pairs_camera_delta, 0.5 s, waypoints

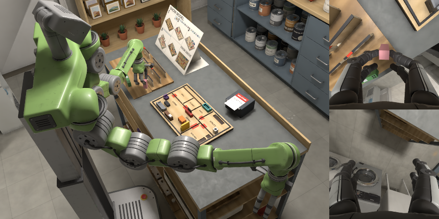R 371 307 1112, 10 68 73, 60 -62 50, 126, tips 18 -74 147, 18 74 147, -18 74 147, -18 -74 147. L -136 -175 1906, 10 67 73, -22 73 -64, 18, tips 18 17 147, 18 -17 147, -18 -23 146, -18 23 146. Base. Camera 1353, -10 -68 -73

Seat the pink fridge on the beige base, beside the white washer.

R: position x=+0 y=+0 z=+0 | L: position x=+81 y=-7 z=-68 rotation rx=+0.3 ry=+5.7 rz=+6.5 grip=-15 thumb thumb_x=+0 thumb_y=-6 thumb_z=-1 index index_x=+0 index_y=+9 index_z=-3 middle middle_x=+0 middle_y=+0 middle_z=+0 ring ring_x=+0 ring_y=-1 ring_z=+0 | base forward=+0 left=+0 turn_left=+0.0
